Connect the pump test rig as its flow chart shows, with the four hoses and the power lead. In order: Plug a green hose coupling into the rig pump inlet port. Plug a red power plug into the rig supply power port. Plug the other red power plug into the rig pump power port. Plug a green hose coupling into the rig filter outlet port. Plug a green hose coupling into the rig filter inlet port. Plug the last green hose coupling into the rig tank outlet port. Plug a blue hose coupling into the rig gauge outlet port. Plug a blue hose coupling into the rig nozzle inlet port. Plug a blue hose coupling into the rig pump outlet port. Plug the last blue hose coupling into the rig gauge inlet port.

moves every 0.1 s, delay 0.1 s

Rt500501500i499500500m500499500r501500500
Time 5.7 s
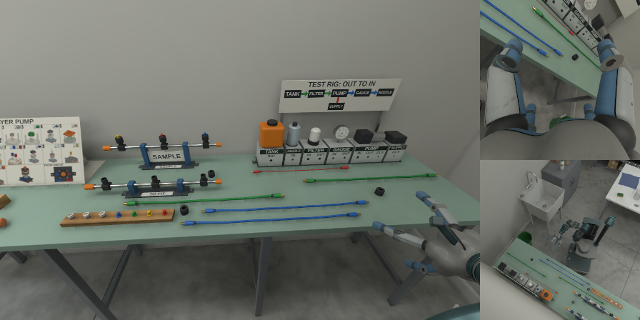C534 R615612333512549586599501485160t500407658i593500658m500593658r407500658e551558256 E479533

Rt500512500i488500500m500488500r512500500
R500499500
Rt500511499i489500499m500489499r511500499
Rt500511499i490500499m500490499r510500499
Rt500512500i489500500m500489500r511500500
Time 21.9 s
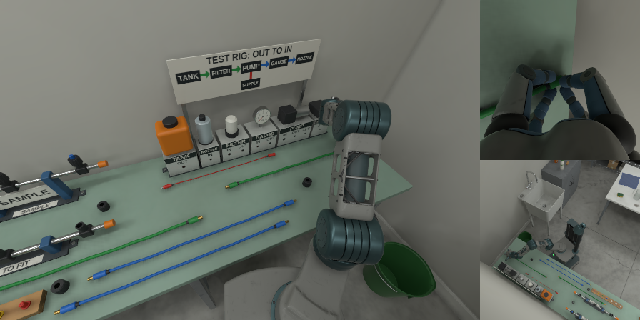C548 R630653416563574524574453452017t500477656i511500652m500513652r478500656e568571344 E496547

R487483496499493502500t500508496i497500498m500497498r514500493
R477482492497486503500t500504498i504500502m500504502r507500497
R464487489494479505500t500503499i505500503m500505503r506500498
R455494487492475506500t500505498i502500501m500502501r508500496
R451497485492472507500t500506497i498500499m500498499r511500495
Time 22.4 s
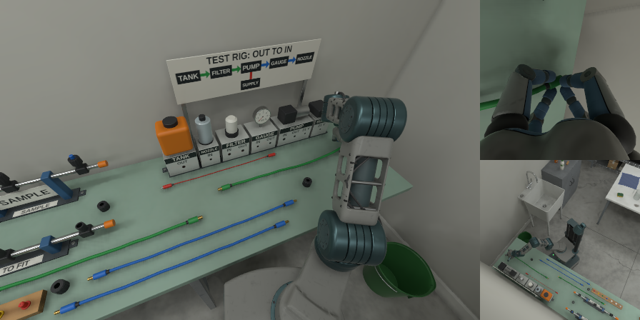C548 R617646413552579533585455474020t500476656i514500653m500515653r477500656e567561330 E496547

R450497484492471508500t500508496i495500497m500495497r513500493
R451497484492471508500t500509496i494500497m500494497r515500493
R451497484492471508500t500510496i493500497m500493497r516500492e507492472
R450497484493471507500i495500497
R451496483496471505500
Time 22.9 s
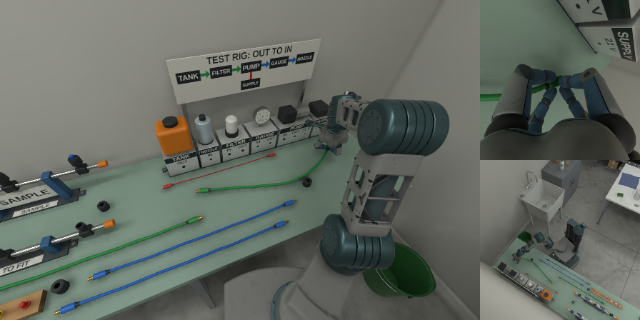C548 R590645404522589541590466527015t500477655i510500651m500511651r478500656e568554313 E496547

R450496484502471503500
R451496484507471502500
R455494485509471502500
R461492489509472502500
R471488498509474502500
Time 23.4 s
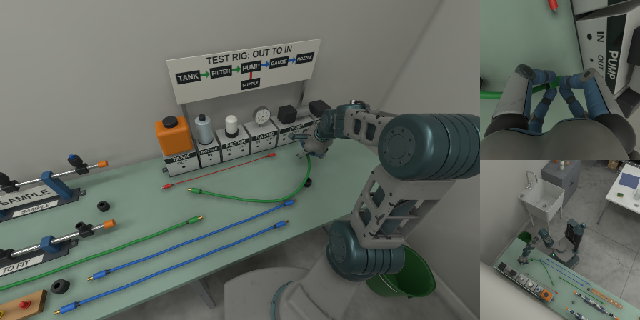C548 R564642397494585552565464566015t500477656i510500651m500511651r478500656e569551299 E496547

R481487507508477501500
R488496516505485501500
R492507521502493501500t500508497i498500499m500498499r513499494
R494511518t500503499i504500502m500504502r507499497
R497508511t500502499i506500503m500506503r505499498
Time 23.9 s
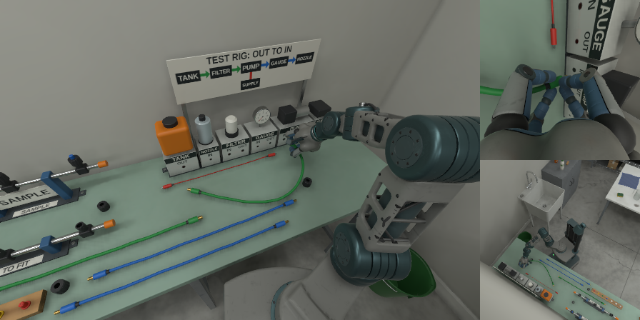C548 R555641403478580556545458578017t500476656i511500652m500512652r478500656e571553305 E496547

R498503504m500505502r505499498
R499501501r505499498
Rr505499498
Rr505499498
Rr506499498
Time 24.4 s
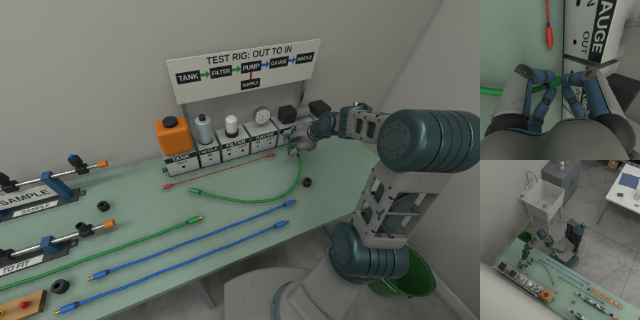C548 R554642405478580556545457578022t500476656i516500654m500517654r477500656e571553307 E496547

Rr506499498
Rr506499498
Rr506498498
Rr506498497
R499502503r506498497
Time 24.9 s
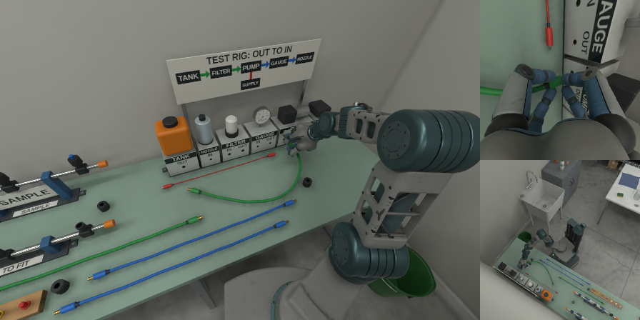C548 R554642405478580556545457578022t500476656i516500654m500517654r477500656e571553307 E496547

R498504507500501500500r506498497
R497506511r506498498
R496506513r506498498
R496504512501501500500r506498498
R497502509r506498498
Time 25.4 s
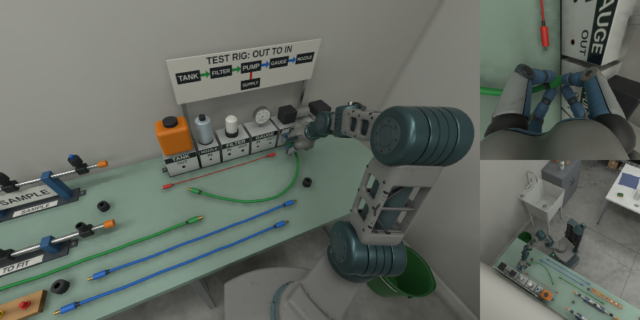C548 R553645410478580557546457578022t500476656i516500654m500517654r477500656e569554313 E496547

R498500506r506498497
R498500504r506498497
Rr506498497
Rr506498498
Rr506498498
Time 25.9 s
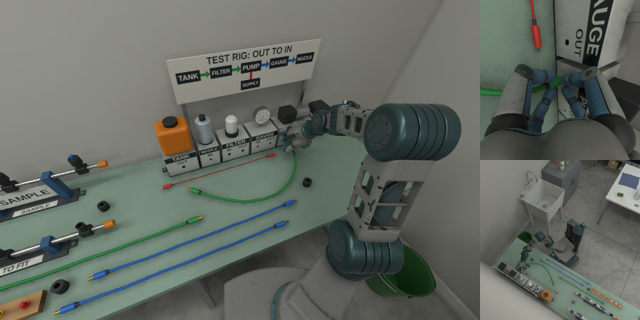C548 R552645412479579557547457577022t500476656i516500654m500517654r477500656e569555314 E496547

Rr506498498
Rr506498498
Rr506498498
Rt500505498i497500498m500497498r509498496
R500500500503500501500t500512495i488500493m500488493r518498490
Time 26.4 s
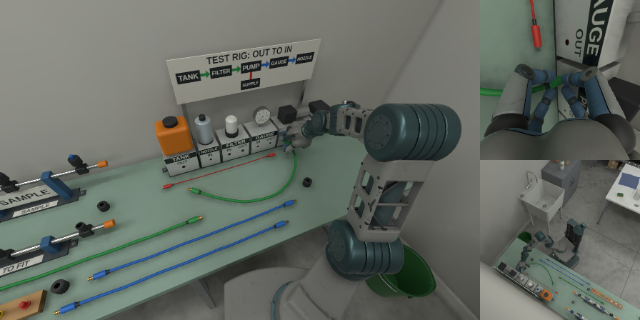C548 R552645412479579557547457577022t500476656i516500654m500517654r477500656e569555314 E496547

R501500499506500502500t500517492i481500488m500481488r526498485
R500499500r526498485
R499499503502500501500t500517492i487500492m500487492r526498485
R497499506r526498486
R497499507r526498486
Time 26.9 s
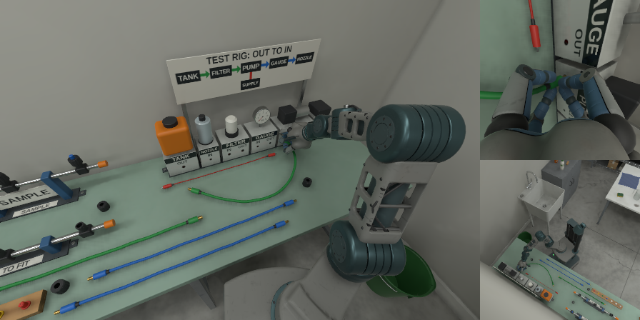C548 R552645413477575562548454575013t500477655i509500650m500510650r479500655e569555314 E496547

R495499509t500521489i482500488m500482488r531498480
R494499511t500524486i477500483m500477483r537498475
R494500511t500528483i473500478m500472478r541498469
R494498512t500531480i469500473m500469473r545498463
R493499514t500534476i466500467m500465467r548500456
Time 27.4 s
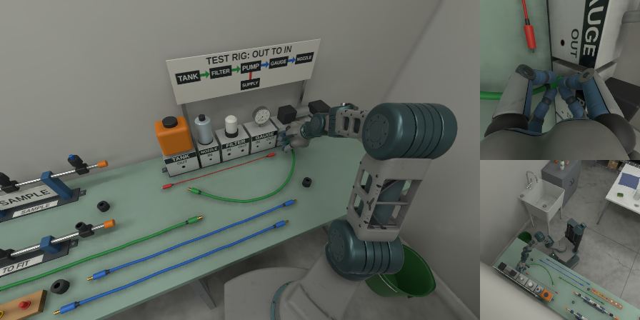C547 R551645415478576561548454575012t500478655i508500650m500509650r479500655e568556317 E496547

R493498514t500535474i465500464m500464464r550500453
R492498513i465500465m500464465r549500454
Rt500535475
hold
hold
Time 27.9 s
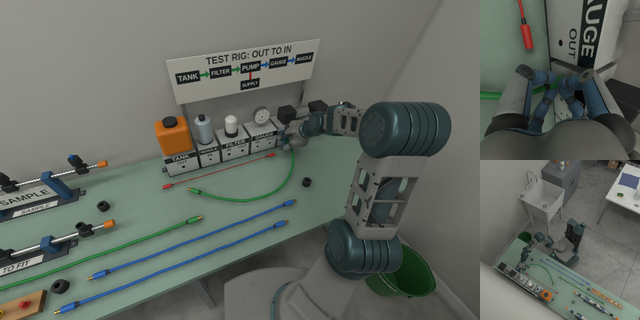C547 R550646416478577560548455575011t500479654i507500649m500509650r479500655e568556318 E496547

R495498507t500531479i469500471m500468471r546500461
R498498505t500527484i475500479m500473479r541500470
R500499503t500522488i480500485m500479485r535500477
R501500501t500517492i487500491m500486491r528500484
Rt500512495i494500496m500493496r520500489
